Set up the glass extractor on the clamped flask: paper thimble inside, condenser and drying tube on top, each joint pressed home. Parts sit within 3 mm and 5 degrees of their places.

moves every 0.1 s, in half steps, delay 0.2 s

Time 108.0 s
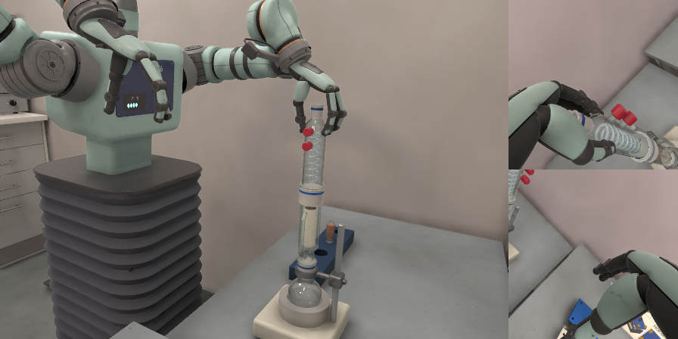C515 R462513372500600500586500449081t513490603i518589604m503590605e371447387 L527523407500600500414500551029t513482604i521440605m505439605e522492492

L500518502
L502520502
hold
L501518504
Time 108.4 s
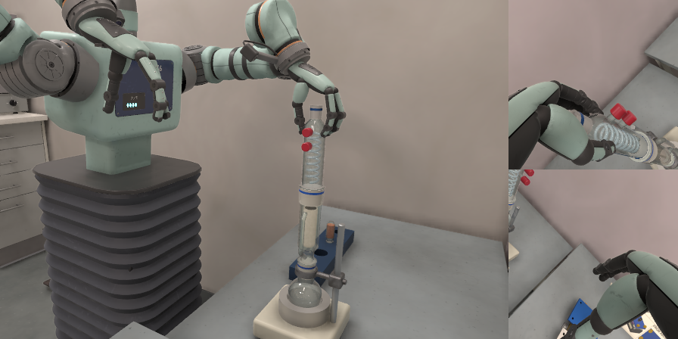C515 R461513372500600500586500449081t513490603i518589604m503590605e371447387 L527524407500600500414501551029t513482604i521440605m505439605e522493491

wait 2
L501508504
L501500504
L501496504
L501490504
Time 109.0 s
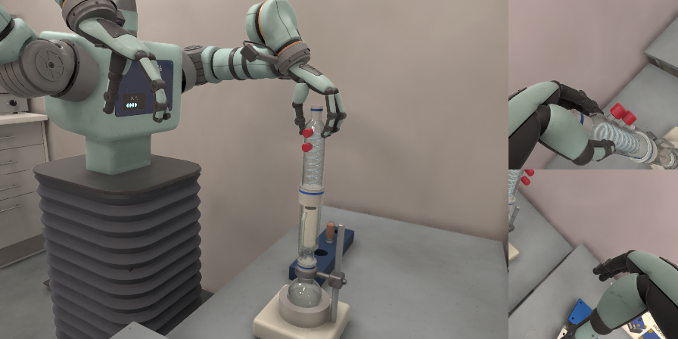C515 R462513372500600500586500449081t513490603i518589604m503590605e371447387 L527524407500600500414500551029t513482604i521440605m505439604e522493491

hold
hold
L499494504t502476492i498512497m500512496
L499496504t501491498i499504499m500504499
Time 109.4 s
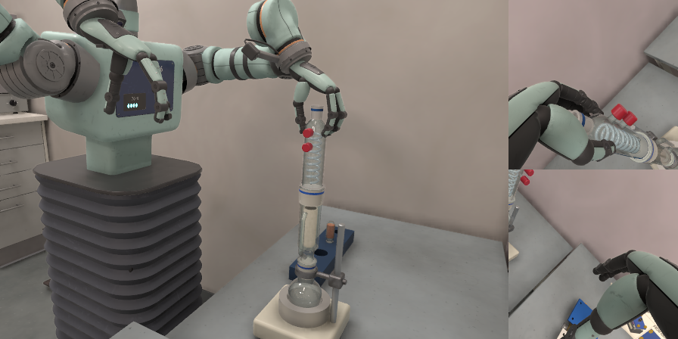C515 R462513371500600500586500449081t513490603i518589604m503590605e371447387 L528523406500600500414500551030t513482604i521440605m505439605e522492492

Lt500501500i500499500m500499500
Lt500501500i500499500m500499500
Lt500501500i500499500m500498500
Lt500502500i500498500m500498500
Lt500506500i500495500m500495500
Lt500508500i499492500m500493500
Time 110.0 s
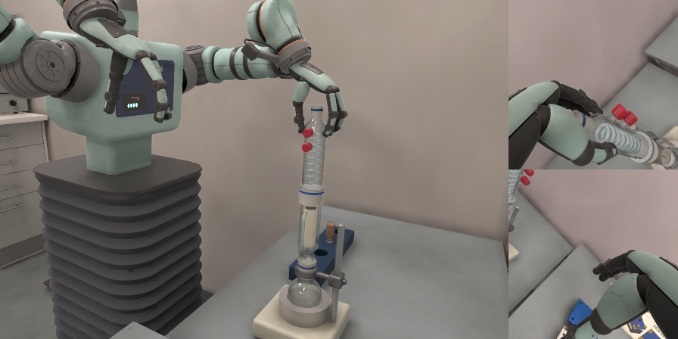C515 R462513372500600500586500449081t513490603i518589604m503590605e371447387 L528523407500600500414500551035t513485604i521438605m505436605e522492492

L499498504t500505500i499495500m500495500
L499498506t500501500m500499500
hold
hold
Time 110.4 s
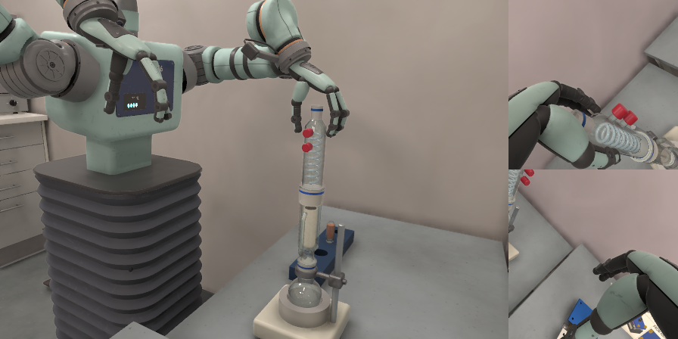C515 R462513372500600500586500449081t513490603i518589604m503590605e371447387 L528523407500600500414500551047t513491604i520431605m505431605e522492492

hold
L499482504
L499462504
L498440502
L501426504
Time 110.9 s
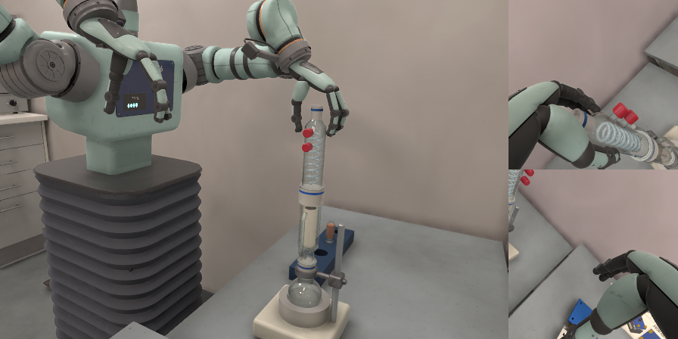C515 R462513372500600500586500449081t513490603i518589604m503590605e371447387 L528520407500600500414500551046t513490604i520431605m505431605e522490492

L502428514
L506442525
L515472546
L525504567t500497500i500503500m501503500
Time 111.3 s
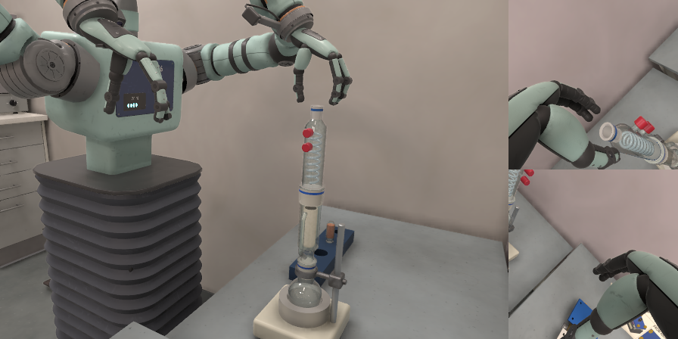C515 R462513371500600500586500449081t513490603i518589604m503590605e371447387 L528507408500600500414500551046t513490604i520431605m505431605e521482493

L529530580t500494500i500505500m501505500
L532548584i500505500
L530560584i500502500m500501500
L527564583t501487498i499506499m499506499
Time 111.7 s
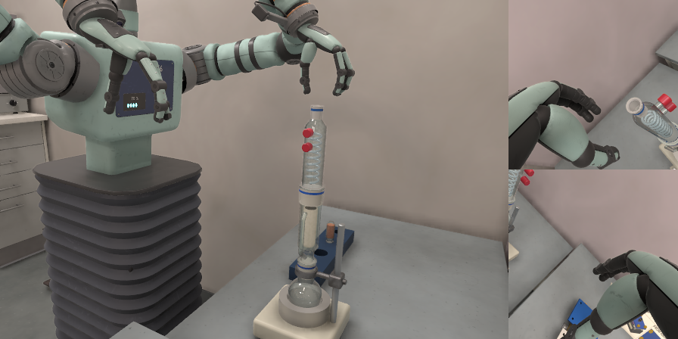C515 R462513372500600500586500449081t513490603i518589604m503590605e371447387 L533510423500600500414500551039t513487604i520435605m506435605e530486508

L527566579t500498500i500502500m500501500e520554578
L526568577t500490498i500506499m500506499e514558577
L526570575t499505501i500498501m500499501
L526572573i500498500
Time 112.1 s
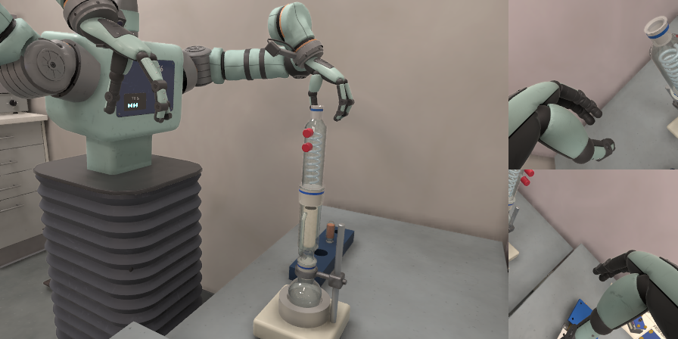C515 R462513372500600500586500449081t513490603i518589604m503590605e371447387 L541526442500600500414500551027t513479604i520439605m505439605e535497527

L525574571
L525574571
L525574569
L523576567
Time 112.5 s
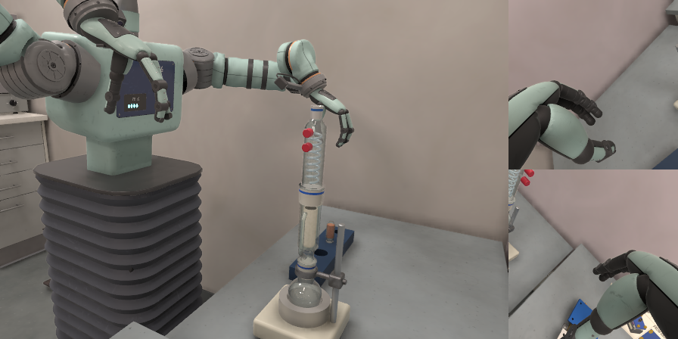C515 R462513372500600500586500449081t513490603i518589604m503590605e371447387 L546541455500600500414500551032t512483605i520438605m505438606e534508544

L522578565
L522580563
L522582563
L520582560
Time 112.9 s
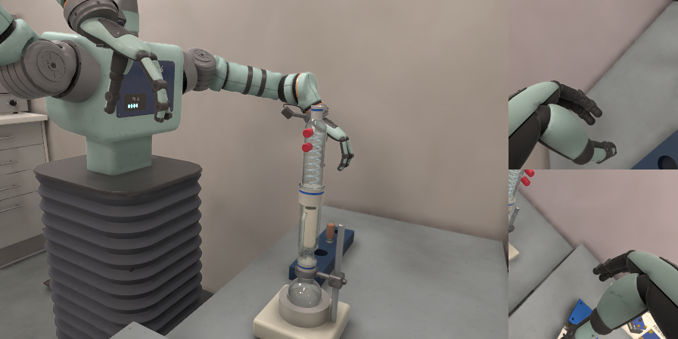C515 R462513372500600500586500449081t513490603i518589604m503590605e371447387 L552561471500600500414500551033t512484605i520437605m505438606e529516559

L519580554
L516578548
L512568537
L506554525
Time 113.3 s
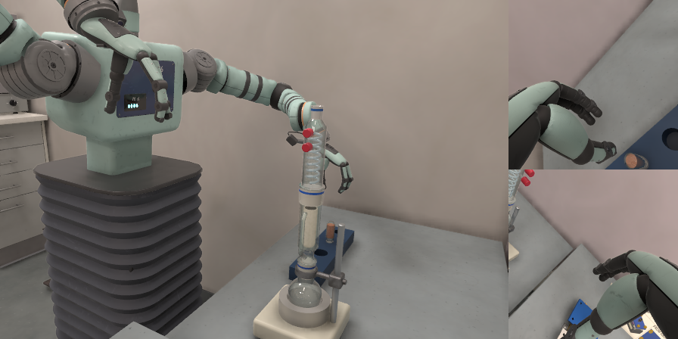C515 R462513372500600500586500449081t513490603i518589604m503590605e371447387 L556577482500600500414500551033t512484605i520437605m505438606e523522568

L502538514
L501524506
L498512502
hold
